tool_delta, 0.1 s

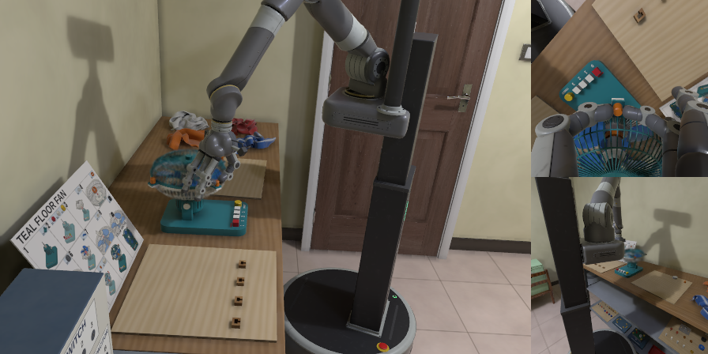R -116 614 1260, -7 100 -1, -68 -5 -73, 13, tips 0 -21 157, 30 95 176, 0 15 159, -30 94 176. Base. Camera 805, 2 42 91, 100 -6 0

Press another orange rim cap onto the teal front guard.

R482491469500500502508t500494500i500505498m500505499r500505498 B500500500
